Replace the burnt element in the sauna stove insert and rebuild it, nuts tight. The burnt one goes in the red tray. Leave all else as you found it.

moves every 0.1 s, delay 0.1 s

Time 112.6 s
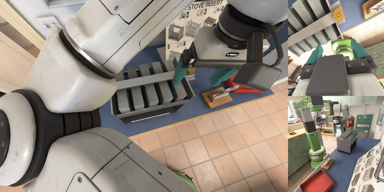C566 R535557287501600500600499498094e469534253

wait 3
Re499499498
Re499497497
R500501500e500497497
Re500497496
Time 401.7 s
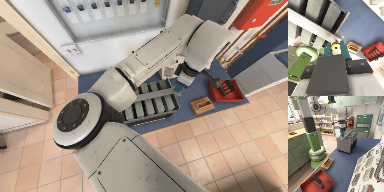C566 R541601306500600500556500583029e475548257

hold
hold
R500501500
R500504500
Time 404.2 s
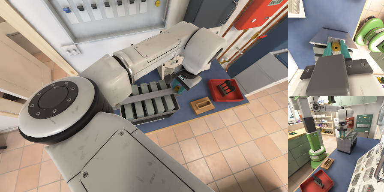C566 R541605306501600500547500412029e474538259

R499500499500557501500
R499499499500558501500
R499499499500558501500
R499499499500558501500e501503500
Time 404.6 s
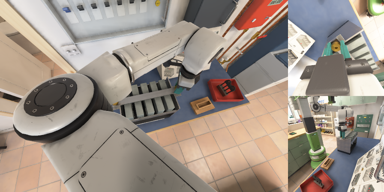C566 R541605306501600500464500407029e474537259

R499499499500559501500
R499499499500559501500
R499499499500559501500
R499499499499558501500e501500501
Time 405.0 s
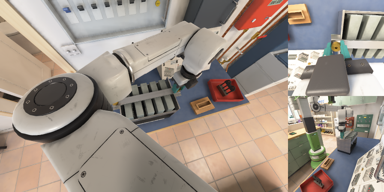C566 R541605306500600500406501467029e474537259

R499499499499550501500
R500499500500540501510
R500499500500528501508
R500499499500517500500e501503500
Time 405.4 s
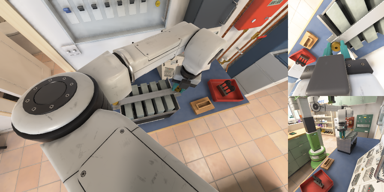C566 R541605306500600500406500534029e474536260

R500499499500508500500
hold
hold
hold
hold
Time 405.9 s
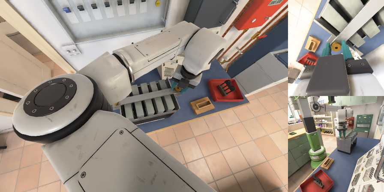C566 R541605306500600500410500544037e474537259

hold
R500500500500484500500
R500500500500467500500
R500500500500453500500
R500499500500445500500
